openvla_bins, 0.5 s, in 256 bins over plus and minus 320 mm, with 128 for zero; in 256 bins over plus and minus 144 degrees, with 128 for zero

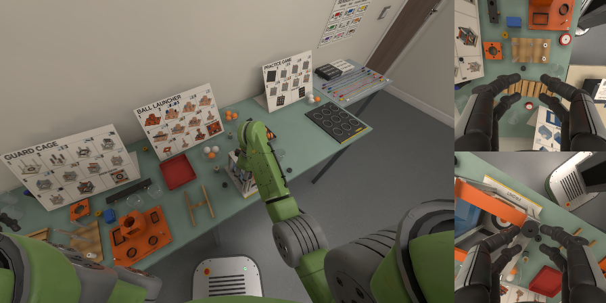R 78 92 753, 0 58 81, -49 71 -51, 31, tips 18 -23 147, 18 24 147, -18 23 147, -18 -23 147. L -628 250 498, 0 58 81, 52 70 -50, 30, tips 18 23 146, 18 -23 147, -18 -23 147, -18 23 146. Base. Camera 835, 0 -58 -81

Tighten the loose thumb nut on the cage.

129 134 124 128 97 85 62 128 128 128 128 128 128 128 128 128 128 128 128 128 128 128 128 128 128 62 128 128 128 128 128 128 128 128 128 128 128 128 128 128 128
